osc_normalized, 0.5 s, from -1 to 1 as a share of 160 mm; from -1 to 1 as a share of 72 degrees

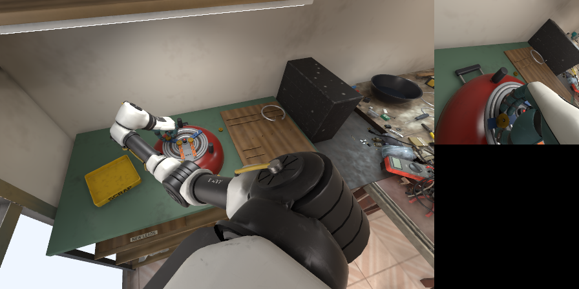R 545 -337 132, 0 1 -100, -16 -99 -1, 28, tips 15 25 125, 24 68 125, 6 69 125, -10 40 66, -21 39 60. Base. Head -51 51. Camera 40 -62 732, 40 -49 -78, -78 -63 0

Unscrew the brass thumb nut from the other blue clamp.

[-0.002, -0.003, -0.008, -0.003, -0.001, -0.201, 0.41, 0.000, 0.000, 0.000, 0.000, 0.000, 0.000, 0.000, 0.000, 0.000, 0.000, 0.000, 0.000, 0.000, 0.000, 0.000, 0.000, 0.000, 0.000, 0.000, 0.000]
